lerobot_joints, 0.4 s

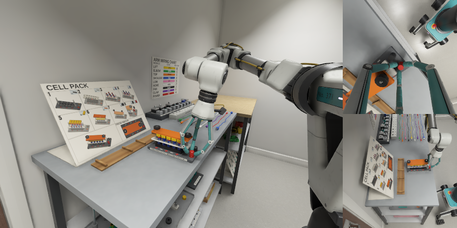R joints 125 47 -114 133 -88 76 161, 387 -128 37, 17 -2 -99, -21 98 -6, 20, tips 0 -15 199, 14 9 199, -17 7 199. Torso joints 260. Base. Camera 278 393 325, 35 -90 -27, -93 -37 5
{"j1.pos": 124.7, "j2.pos": 46.5, "j3.pos": -113.7, "j4.pos": 133.0, "j5.pos": -88.2, "j6.pos": 75.7, "j7.pos": 161.3, "grip.pos": 12, "thumb_x.pos": 0.0, "thumb_y.pos": -14.6, "thumb_z.pos": 198.7, "index_x.pos": 14.4, "index_y.pos": 8.8, "index_z.pos": 198.9, "middle_x.pos": -16.7, "middle_y.pos": 7.0, "middle_z.pos": 199.0, "t1.pos": 259.9, "forward.pos": 0.0, "left.pos": 0.0, "turn_left.pos": 0.0}

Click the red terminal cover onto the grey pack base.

{"j1.pos": 128.8, "j2.pos": 47.6, "j3.pos": -110.0, "j4.pos": 133.5, "j5.pos": -81.6, "j6.pos": 79.2, "j7.pos": 160.0, "grip.pos": 11, "thumb_x.pos": 0.0, "thumb_y.pos": -14.7, "thumb_z.pos": 198.6, "index_x.pos": 13.9, "index_y.pos": 8.4, "index_z.pos": 198.8, "middle_x.pos": -16.8, "middle_y.pos": 5.7, "middle_z.pos": 199.5, "t1.pos": 260.0, "forward.pos": -0.1, "left.pos": 0.1, "turn_left.pos": 0.0}
